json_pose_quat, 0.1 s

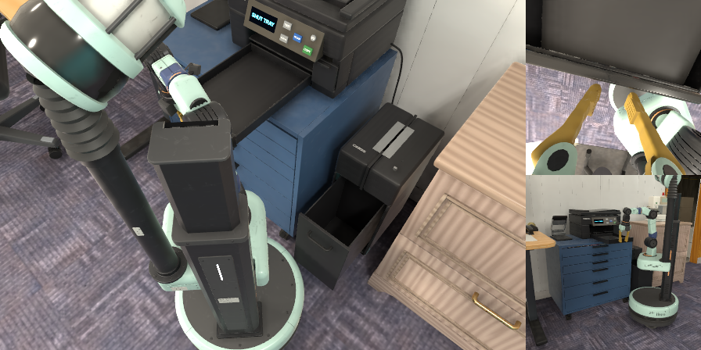R 270 82 698, 12 -13 -98, -71 -71 1, 40. Camera -398 -83 1388, 58 -1 -81, -5 -100 -2
{"arm": {"position": [0.270, 0.082, 0.698], "rotation": [0.038, 0.920, -0.382, 0.079], "gripper": 0.040}}

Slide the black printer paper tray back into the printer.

{"arm": {"position": [0.270, 0.082, 0.697], "rotation": [0.035, 0.920, -0.382, 0.079]}}
